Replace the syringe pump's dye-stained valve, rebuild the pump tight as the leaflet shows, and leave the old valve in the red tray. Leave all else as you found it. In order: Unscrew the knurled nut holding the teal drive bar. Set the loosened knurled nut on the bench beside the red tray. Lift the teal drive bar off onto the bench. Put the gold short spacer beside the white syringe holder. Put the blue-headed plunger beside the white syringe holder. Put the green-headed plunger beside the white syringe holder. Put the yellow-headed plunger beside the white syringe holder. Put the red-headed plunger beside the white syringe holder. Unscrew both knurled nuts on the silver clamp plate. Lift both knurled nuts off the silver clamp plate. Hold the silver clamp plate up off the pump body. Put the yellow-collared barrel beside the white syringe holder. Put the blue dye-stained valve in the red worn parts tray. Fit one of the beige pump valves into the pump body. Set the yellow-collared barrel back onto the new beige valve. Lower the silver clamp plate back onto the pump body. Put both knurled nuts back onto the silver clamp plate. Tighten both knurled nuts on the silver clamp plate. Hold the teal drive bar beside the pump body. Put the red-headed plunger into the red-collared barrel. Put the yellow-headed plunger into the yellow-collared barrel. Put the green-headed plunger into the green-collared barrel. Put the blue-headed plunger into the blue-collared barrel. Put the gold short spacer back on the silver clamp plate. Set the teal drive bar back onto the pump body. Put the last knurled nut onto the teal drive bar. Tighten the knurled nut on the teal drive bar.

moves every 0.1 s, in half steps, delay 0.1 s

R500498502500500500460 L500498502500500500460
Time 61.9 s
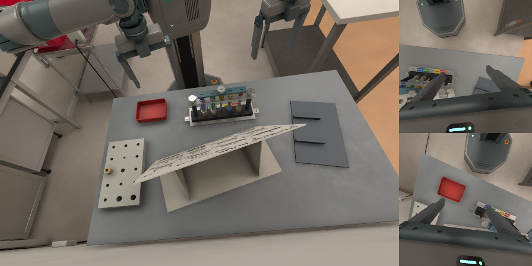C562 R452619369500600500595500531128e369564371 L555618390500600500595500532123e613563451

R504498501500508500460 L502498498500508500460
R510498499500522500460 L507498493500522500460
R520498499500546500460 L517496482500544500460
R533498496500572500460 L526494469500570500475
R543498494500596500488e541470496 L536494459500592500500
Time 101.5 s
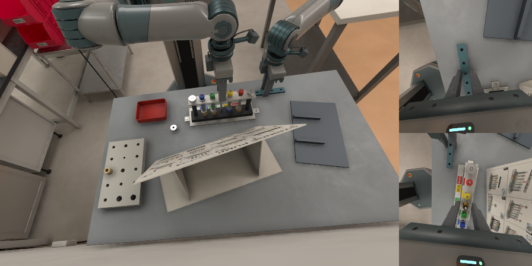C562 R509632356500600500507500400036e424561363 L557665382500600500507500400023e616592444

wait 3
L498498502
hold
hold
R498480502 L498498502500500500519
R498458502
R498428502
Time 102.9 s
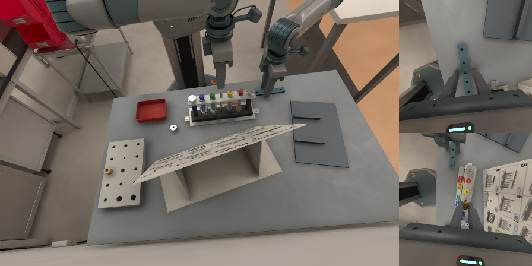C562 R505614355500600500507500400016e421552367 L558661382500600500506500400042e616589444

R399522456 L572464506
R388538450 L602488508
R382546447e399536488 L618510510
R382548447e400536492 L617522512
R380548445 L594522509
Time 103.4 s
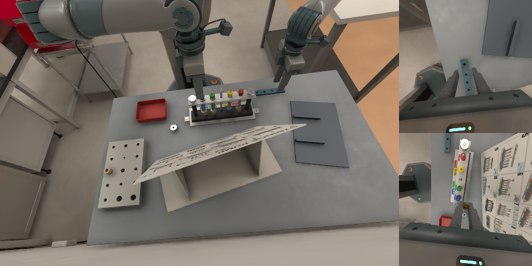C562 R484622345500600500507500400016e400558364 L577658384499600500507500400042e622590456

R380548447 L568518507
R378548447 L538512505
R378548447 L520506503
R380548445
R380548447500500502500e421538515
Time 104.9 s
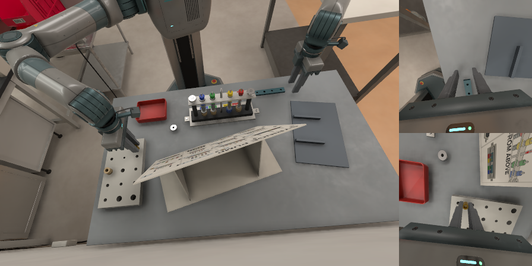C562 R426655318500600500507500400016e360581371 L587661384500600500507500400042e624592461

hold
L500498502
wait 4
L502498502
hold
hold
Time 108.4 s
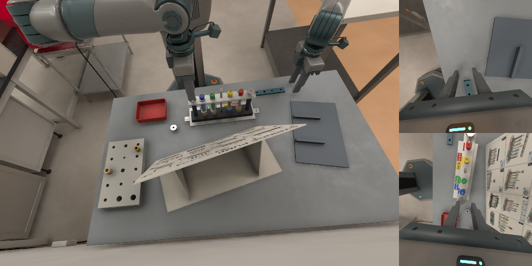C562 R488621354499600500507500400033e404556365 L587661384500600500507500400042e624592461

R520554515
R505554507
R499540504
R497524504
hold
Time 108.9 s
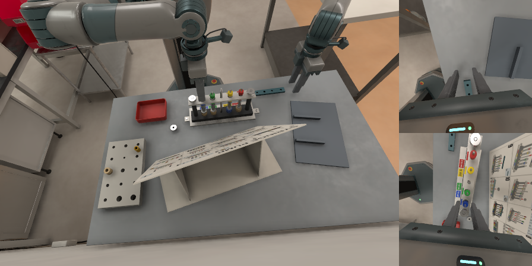C562 R491630355499600500507500400033e407560363 L587661384500600500507500400042e624592461

hold
R498500500
hold
hold
hold
R498504502
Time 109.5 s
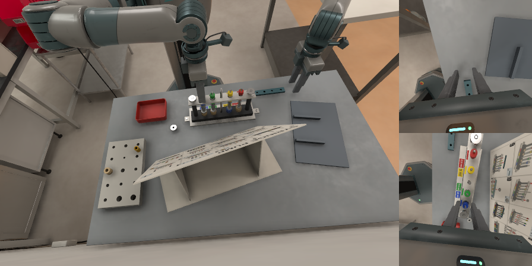C562 R491631355500600500507500400033e407560363 L587661384500600500507500400042e624592461

R498508502
hold
hold
hold
R498500502500500498467
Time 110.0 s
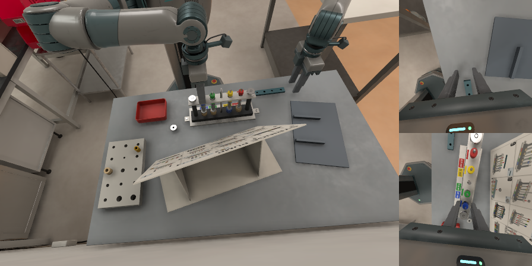C562 R491632355500600500507500400033e407561363 L587661384500600500507500400042e624592461

hold
R498498502
hold
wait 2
R498480502
R498460502
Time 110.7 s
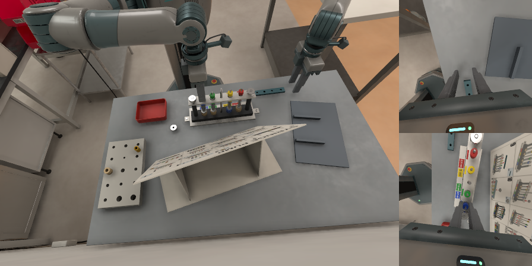C562 R491632355500600501507501400016e406561363 L587661384500600500507500400042e624592461

R498432502
R498414502
R498402502e509452519
R496400501
R490404497
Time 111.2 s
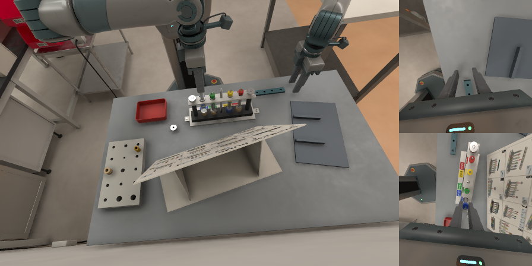C562 R491615355500600501506501400016e406553366 L587661384500600500507500400042e624592461

R481414489
R459444474
R436476455
R411506439
R397524427e426530496
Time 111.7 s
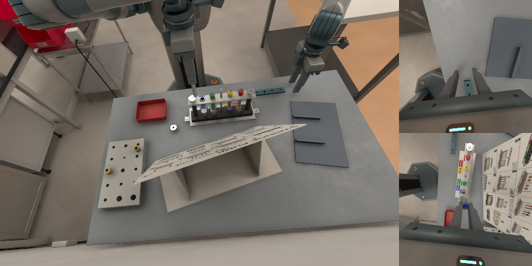C562 R481605347501600501507501400016e400550368 L587661384500600500507500400042e624592461

R390532422498500502500
R388534422
R388534422
R388536420
R388538420
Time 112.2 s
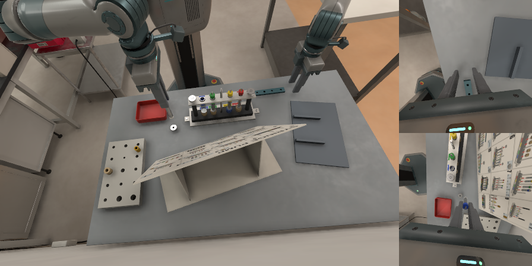C562 R458613331500600500507500400016e383558368 L587661384500600500507500400042e624592461

R388538420500500500500
R388536420e449534505
R388536420e455530506
R390534420
R390534422
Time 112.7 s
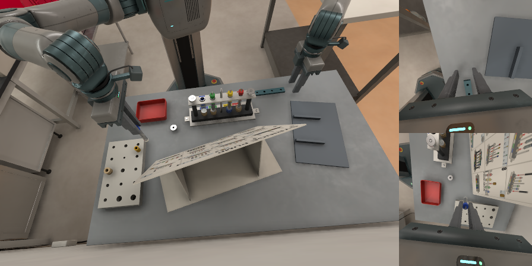C562 R437620315501600501507501400016e372565369 L587661384500600500507500400042e624592461

R390536422
R391540424
R408548435
R428558450
R456556470
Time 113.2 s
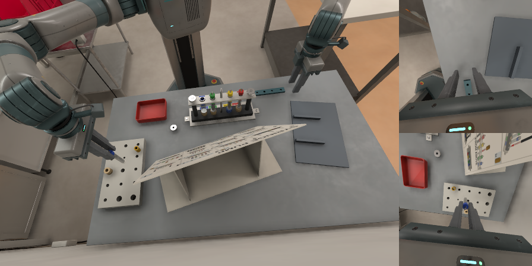C562 R416631300500600501507501400016e367573369 L587661384500600500507500400042e624592461

R478548485
R493530495
R498518502
hold
hold
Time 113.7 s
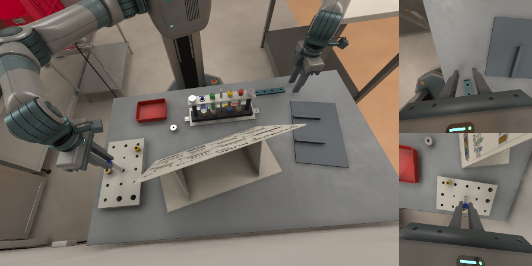C562 R414637299500600500507500400016e365576369 L587661384500600500507500400042e624592461

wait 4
R502496502
hold
hold
hold
R500506502
R500514502
R500516502
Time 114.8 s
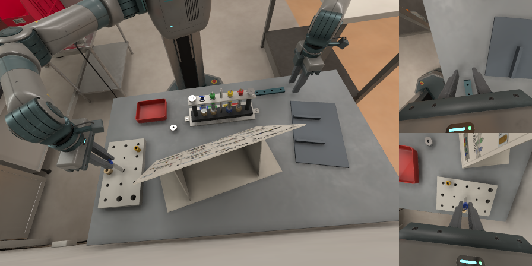C562 R414637298500600500507500400016e365577369 L587661384500600500507500400042e624592461

hold
R499504504
hold
hold
hold
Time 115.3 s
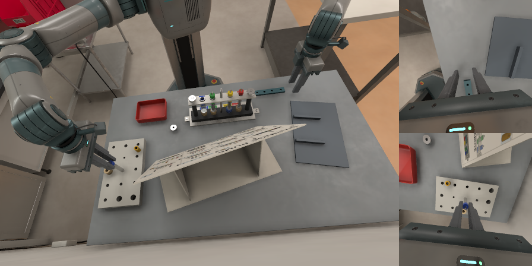C562 R414639299500600500507500400016e365577369 L587661384500600500507500400042e624592461

R500512502
R500522502
R500524502
R500514502
hold
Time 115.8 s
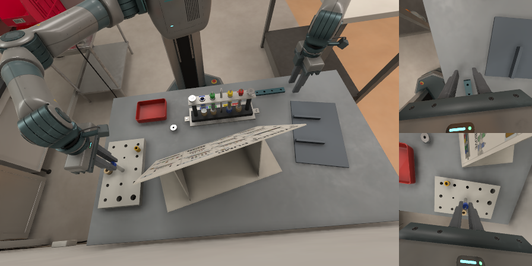C562 R414643299500600500507500400016e365579368 L587661384500600500507500400042e624592461

R500500502
hold
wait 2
R500500502500500500518
hold
hold
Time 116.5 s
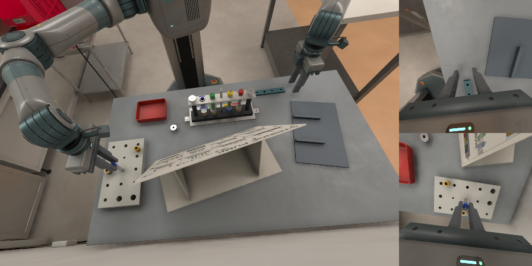C562 R414643299500600500507500400034e365579368 L587661384500600500507500400042e624592461

hold
R500494502
R500480502e508486499
R502460502
R505434507
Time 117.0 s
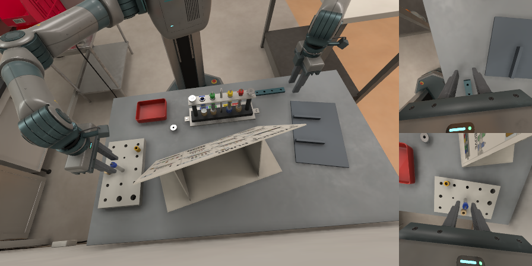C562 R414641298500600500507500400034e365577368 L587661384500600500507500400042e624592461

R516418514
R540422530
R568438548
R592460565
R607472573
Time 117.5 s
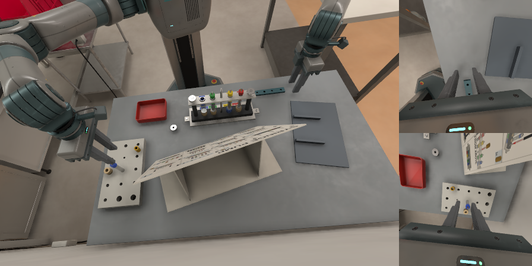C562 R424627305500600500507500400034e368571369 L587661384500600500507500400042e624592461

R614480580e540476491
R616482581
R616482581
R616484581
R616484581
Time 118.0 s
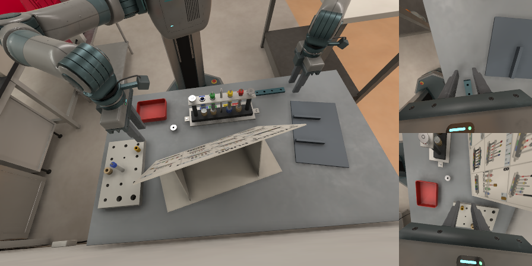C562 R450624322500600500507500400034e377566367 L587661384500600500507500400042e624592461

R616484583e570474488
R616482583
R616482583
R616484581
R616484581
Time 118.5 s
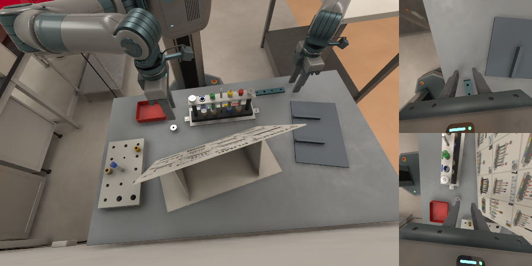C562 R472621337500600500507500400034e392560365 L587661384500600500507500400042e624592461

R614484580
R614484580e599476502
R605492575e594480503
R594504567e586488504
R566532548
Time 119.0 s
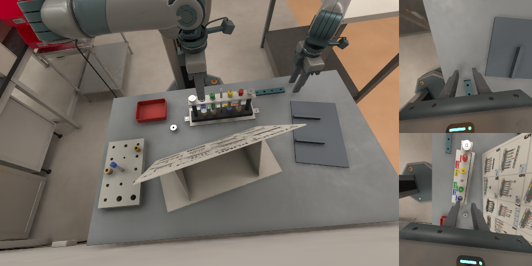C562 R497619353499600500507500400034e411555365 L587661384500600500507500400042e624592461

R540556530
R518562515
R505552507
R499534504
R497518504
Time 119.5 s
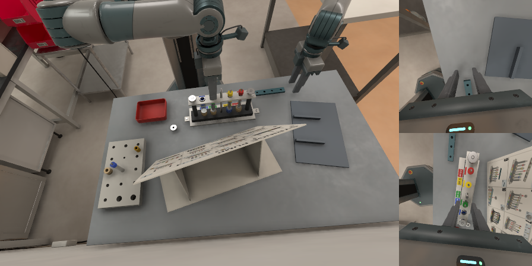C562 R501629356500600500507500400034e416560363 L587661384500600500506500400042e624592461

R498508502
hold
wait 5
R496498501
hold
hold
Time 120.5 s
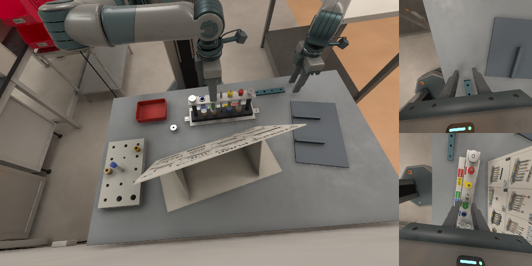C562 R501631356500600500507500400034e416561363 L587661384500600500507500400042e624592461

R496498501
hold
hold
R498504502
R498508502
R498508502
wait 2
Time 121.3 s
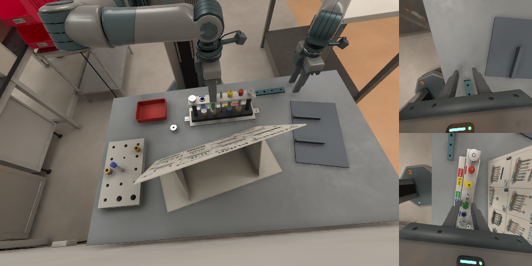C562 R501632356500600500507500400034e416561362 L587661384500600500507500400042e624592461

R496500501500500500466
hold
hold
hold
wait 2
R498480502
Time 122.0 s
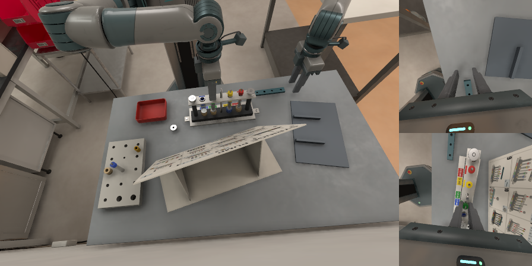C562 R501632356500600500507500400016e416562362 L587661384500600500507500400042e624592461

R498460502
R498432502
R498414502
R498402502
R496400499e507452521
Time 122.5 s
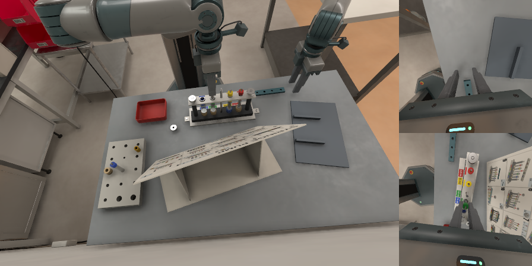C562 R501619356500600500507500400016e416556365 L587661384500600500507500400042e624592461

R486406496
R469418492
R438446481
R409474469
R388498460
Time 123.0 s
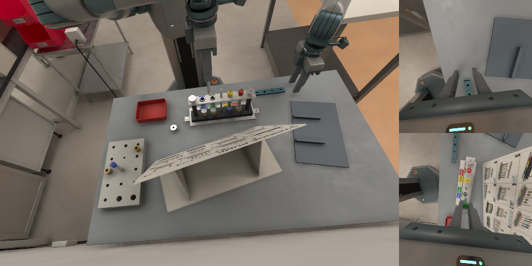C562 R495605354500600500507500400016e409549367 L587661384500600500507500400042e624592461

R377510457
R373522456e393528501
R373528456e394530506
R375534456
R375536456
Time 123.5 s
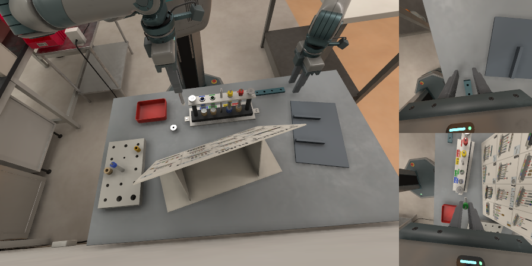C562 R470609345500600500507500400016e387555368 L587661384500600500507500400042e624592461

R375540456
R375540456
R375540458e410542520
R377540457e414538524
R377540457
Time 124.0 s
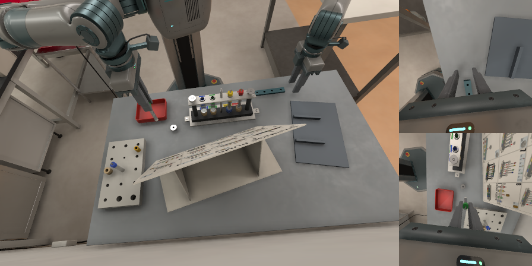C562 R442618334500600500507500400016e366564372 L587661384500600500507500400042e624592461

R377540457
R377540457
R380544459
R402552466
R427560476
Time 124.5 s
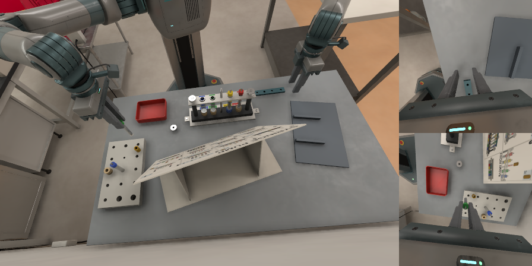C562 R418627326500600501507501400016e351573378 L587661384500600500507500400042e624592461

R456556486e479524509
R478546495
R492530499
R498516502
hold
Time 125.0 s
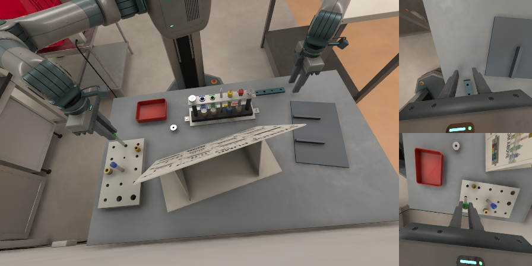C562 R412636323500600500507500400016e348576379 L587661384500600500507500400042e624592461

hold
hold
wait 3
R504498503
hold
hold
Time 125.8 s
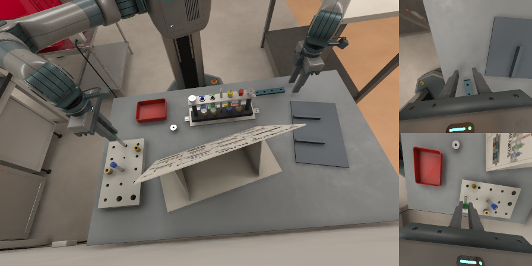C562 R412637324500600500507500400016e348577379 L587661384500600500507500400042e624592461

hold
hold
R500504502
R500510502
R500512502
R500510502
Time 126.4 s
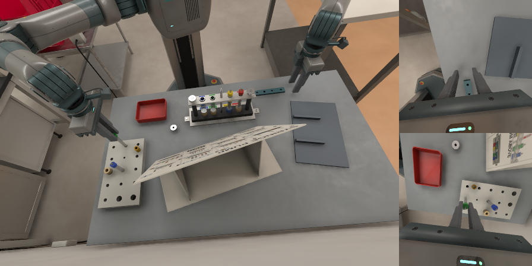C562 R412639323500600500507500400016e348577379 L587661384500600500507500400042e624592461

hold
hold
hold
hold
R500512502
R500522502
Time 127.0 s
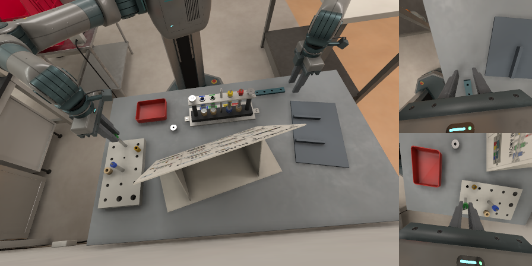C562 R412640323500600500507500400016e348578379 L587661384500600500507500400042e624592461

R500524502
R500514502
R500506502
hold
hold
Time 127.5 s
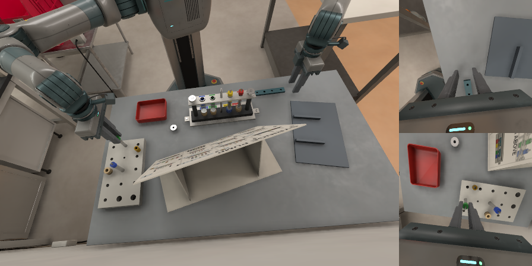C562 R413643324500600500507500400016e348579379 L587661384500600500507500400042e624592461

hold
R500500502500500500518
hold
hold
hold
R500494502
